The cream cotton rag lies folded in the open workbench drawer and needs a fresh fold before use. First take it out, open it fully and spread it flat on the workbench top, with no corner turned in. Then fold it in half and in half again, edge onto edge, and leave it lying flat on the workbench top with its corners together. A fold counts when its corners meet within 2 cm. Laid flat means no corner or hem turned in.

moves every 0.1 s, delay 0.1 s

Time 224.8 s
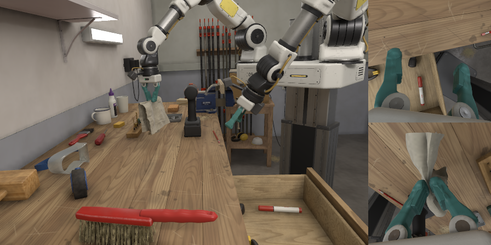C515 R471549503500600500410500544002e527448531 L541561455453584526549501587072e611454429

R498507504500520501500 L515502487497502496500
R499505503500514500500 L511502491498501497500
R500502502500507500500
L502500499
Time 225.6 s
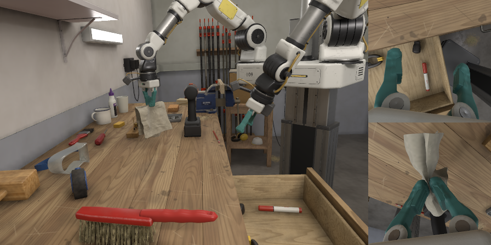C515 R470553505500600500428500570002e525450529 L548563449460588524551500586072e613453429

hold
hold
hold
hold
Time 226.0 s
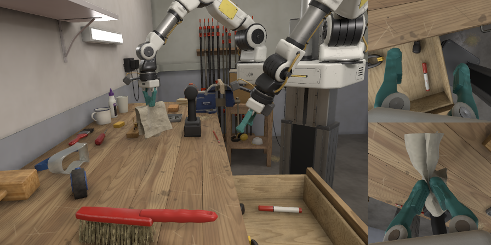C515 R470553505500600500428500570002e525450529 L548563449460588524551500586072e613453429

hold
hold
hold
hold
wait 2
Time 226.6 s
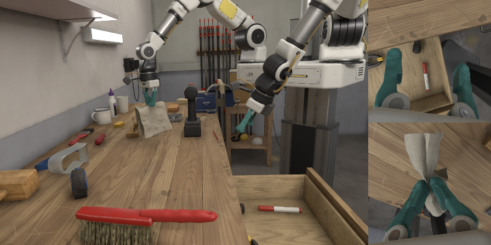C515 R470553505500600500428500570002e525450529 L548563449459588524551500586072e613453429

hold
R503507499
R505516497
R509525492
R513530487 L501499500
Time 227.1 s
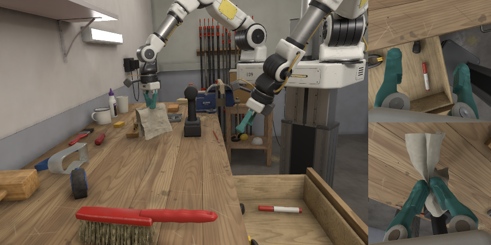C515 R470556504500600500428500570002e524452528 L548563450459588524551500586072e613453429

R519530481
R524525476
R527521473
R528519472
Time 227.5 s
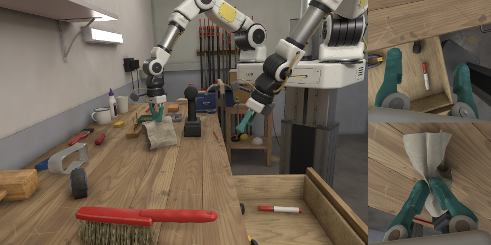C515 R477568497500600500428500570002e523457522 L548563449460588524551500586072e613453429

R527518472
R527519473
R526520474
R526521474
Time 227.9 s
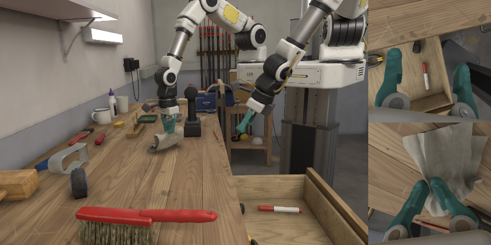C515 R489577486500600500428500570002e526461513 L548563449459588524551500586072e613453429

R525520474
R525520475
R522517477
R520515480
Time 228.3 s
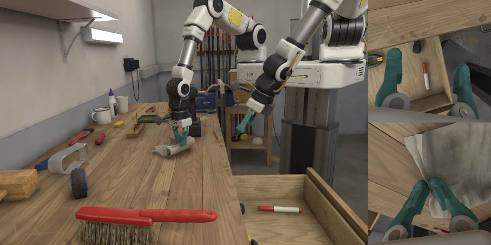C515 R499586476500600500428500570002e529467504 L548563449459588524551500586072e613453429

R517512483
R513509487
R508504493
hold
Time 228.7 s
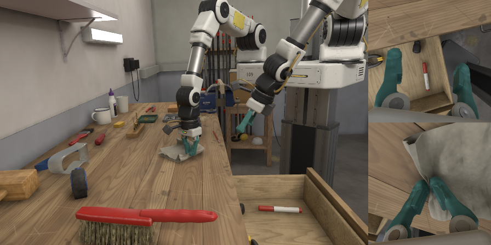C515 R507591469500600500428500570002e533471498 L548563449459588524551500586072e613453429

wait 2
R501500501
R501500501500500500524
hold
R501499501
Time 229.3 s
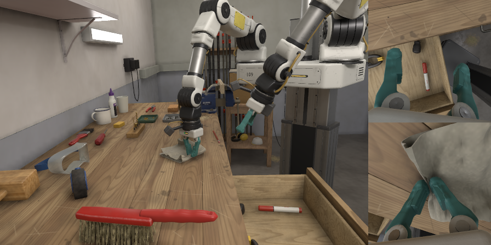C515 R507592468500600500428500570002e533472498 L548563449459588524551500586072e613453429

hold
hold
hold
hold
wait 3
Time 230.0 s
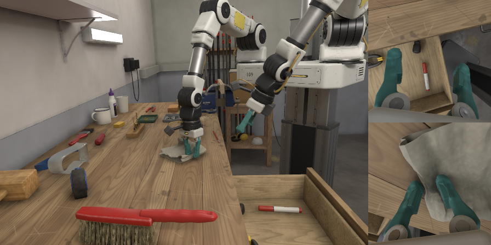C515 R507592468500600500428500570026e533472498 L548563449459588524551500586072e613453429

hold
R500497501
R500494501500500500534
R500491500499496500500
R501489500498491500500
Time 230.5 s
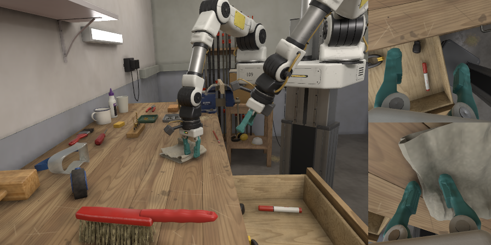C515 R507591468500600500428500570026e533471498 L548563449459588524551500586072e613453429

R501483501498485500500
R500477501497479500500
R500475502496474500500
R498476504496472500500
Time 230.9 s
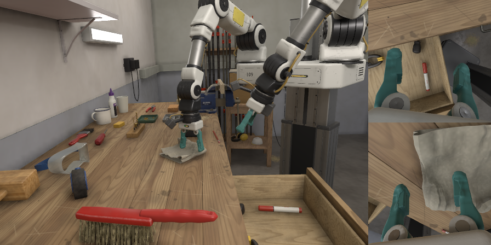C515 R507584468500600497416502554060e532465502 L548563449459588524551500586072e613453429

R495480507496472500500
R492484510496472500500
R488490515495472500500
R485494518495472500500
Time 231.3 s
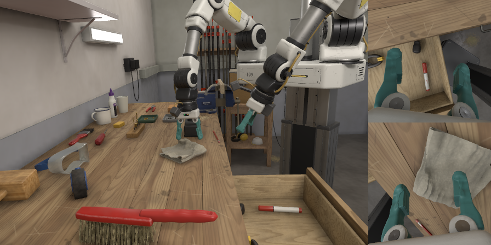C515 R505576470503600492401504516060e528459511 L548563449459588524551500586072e613453429

R484498521496472500500
R484499522496472500500
R483499522495472500500
R483499522495472500500
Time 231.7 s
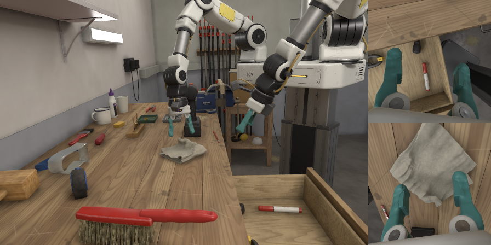C515 R498575478507599487403504476060e520460524 L548563449459588524551500586072e613453429

R483499521496473500500
R485499520496475501500
R489499516497480501500
R492499511498486500500
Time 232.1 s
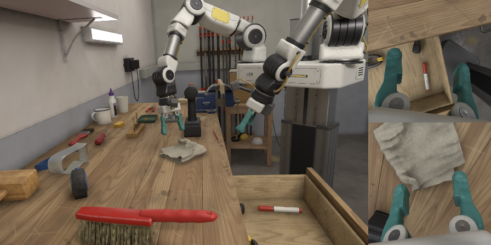C515 R491575486513598485419501442060e515465536 L548563449459588524551500586072e613453429

R497500506499493500500
R499499502
R501499500
R501499500500500500500
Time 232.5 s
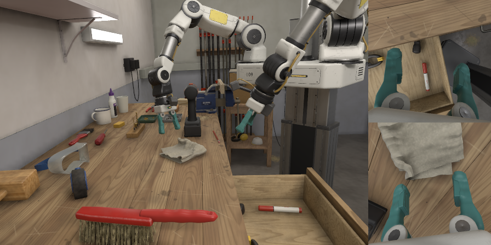C515 R488575489514598485427500431060e513466540 L548563449459588524551500586072e613453429

hold
R501499500
R501499500500500500460 L498500503500501500460
R500500500501500501460 L493502507499501501460
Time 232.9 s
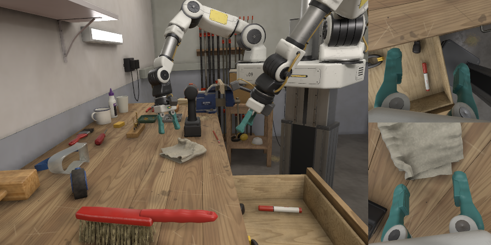C515 R488575489515598485427500431060e513466540 L548563450460588524551500586072e613453429

R498502501502501502460 L484504513498502502460
R495504502503501503500 L474507521497503503500
R494506502504501504500 L466509526496503504460
R493507502505501504461 L462510530495504504475
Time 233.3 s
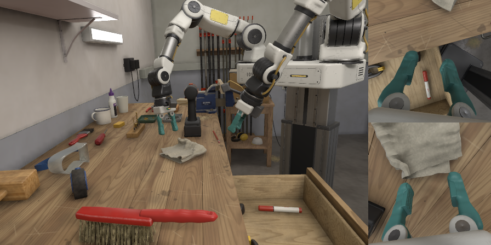C515 R486576489511599487427500432036e513467538 L539565455458588523554504584032e606454432

R493506502505501504500 L461510531495504505500
R494506503505501504500 L461510531496504505500
R494506502505501504500 L462510531496504505500
R494505501505501504500 L462510530495504505500
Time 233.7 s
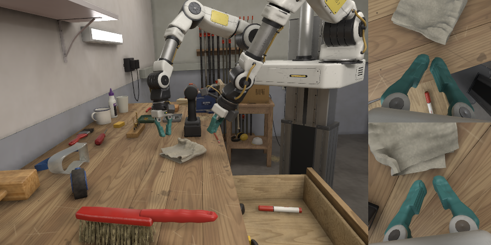C515 R483579490506600494426500433009e514468533 L522570467454586520558512580003e589458443

R495507501505501504500 L462511530495503505500
R497511500503500504500 L463515530496503504500
R500514498502500502500 L468518526
R502514497 L475518520
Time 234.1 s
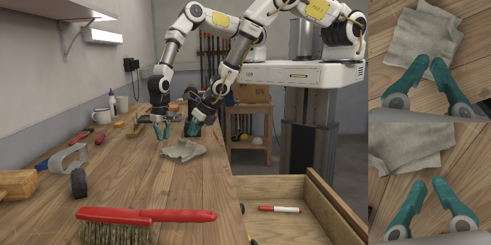C515 R481584490501600499425500433009e514470528 L505576479451585518561520576003e576466457

R504513496 L484516514
R504510498500500501500 L492512508
R503508499 L497509504
R502507500 L499508502
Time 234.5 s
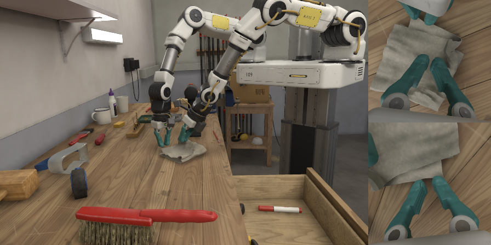C515 R481589489500600500425500434009e514475525 L499583484451585517561520576003e571475464

R501507500 L500509502
R501508500 L500509501
R501506499 L501507501
R501502498500499500500 L503503501
